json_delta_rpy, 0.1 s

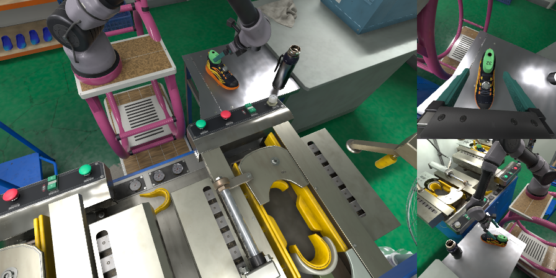R 297 417 143, -54 -19 -82, -34 94 0, 80. Camera 995 -2 835, -42 24 -88, 41 91 5

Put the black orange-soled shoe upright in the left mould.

{"arm": {"position": {"x": -0.6, "y": 0.7, "z": -6.0}}}
